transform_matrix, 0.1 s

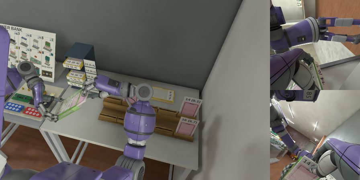R 429 -56 314, -10 79 -60, -6 60 80, 4, tips 16 36 124, 24 55 126, 7 55 126, -10 43 56. L 409 82 189, 8 -86 -50, 99 11 -2, 90, tips 14 8 124, 21 -96 125, 4 -97 126, -13 -97 122. Base. Camera -6 -326 857, 68 13 -72, 23 -97 5
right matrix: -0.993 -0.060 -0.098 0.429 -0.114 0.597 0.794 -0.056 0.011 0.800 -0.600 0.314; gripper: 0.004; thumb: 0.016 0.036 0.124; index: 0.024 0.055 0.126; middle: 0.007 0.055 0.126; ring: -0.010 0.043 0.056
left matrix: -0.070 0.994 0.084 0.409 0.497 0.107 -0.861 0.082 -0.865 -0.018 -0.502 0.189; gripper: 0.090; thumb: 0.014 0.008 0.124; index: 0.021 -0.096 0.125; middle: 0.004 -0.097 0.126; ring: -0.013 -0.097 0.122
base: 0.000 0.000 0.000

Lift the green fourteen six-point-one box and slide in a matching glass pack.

right matrix: -0.994 -0.051 -0.094 0.433 -0.105 0.603 0.791 -0.078 0.016 0.796 -0.605 0.328; gripper: 0.013; thumb: 0.016 0.031 0.124; index: 0.024 0.062 0.126; middle: 0.007 0.061 0.126; ring: -0.010 0.042 0.057
left matrix: -0.069 0.994 0.084 0.409 0.497 0.107 -0.861 0.082 -0.865 -0.018 -0.501 0.189; gripper: 0.074; thumb: 0.014 -0.032 0.126; index: 0.021 -0.067 0.125; middle: 0.004 -0.084 0.125; ring: -0.012 -0.092 0.122
